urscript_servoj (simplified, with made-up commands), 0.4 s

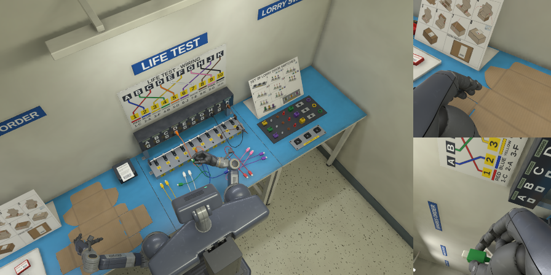R joints 15 7 18 101 104 -84 34, 434 -172 322, -7 91 41, 99 10 -5, 5, tips 16 32 124, 17 59 125, 7 45 63, -10 43 56, -22 42 51. L joints 49 24 19 103 35 -94 8, 408 500 180, 49 -42 -77, -65 -76 0, 96, tips 15 12 123, 21 -106 124, 4 -106 125, -13 -107 122, -28 -104 102. Torso joints 600. Base. Camera -353 154 1855, 48 -25 -84, -53 -85 -5
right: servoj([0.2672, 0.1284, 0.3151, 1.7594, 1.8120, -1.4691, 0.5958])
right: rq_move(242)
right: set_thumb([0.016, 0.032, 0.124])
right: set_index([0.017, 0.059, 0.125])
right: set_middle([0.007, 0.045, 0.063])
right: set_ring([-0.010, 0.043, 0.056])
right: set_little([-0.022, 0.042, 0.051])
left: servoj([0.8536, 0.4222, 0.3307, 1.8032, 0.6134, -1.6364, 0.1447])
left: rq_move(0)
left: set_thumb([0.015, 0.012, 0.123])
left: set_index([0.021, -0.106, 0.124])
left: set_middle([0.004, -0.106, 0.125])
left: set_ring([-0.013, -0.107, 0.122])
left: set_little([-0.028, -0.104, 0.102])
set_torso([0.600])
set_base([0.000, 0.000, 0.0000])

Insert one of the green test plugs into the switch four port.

right: servoj([0.2273, 0.2357, 0.2973, 1.8729, 1.9476, -1.2658, 0.9078])
right: rq_move(255)
right: set_thumb([0.018, 0.046, 0.120])
right: set_index([0.019, 0.044, 0.121])
right: set_ring([-0.011, 0.043, 0.056])
right: set_little([-0.021, 0.042, 0.050])
set_base([0.000, 0.000, -0.0001])
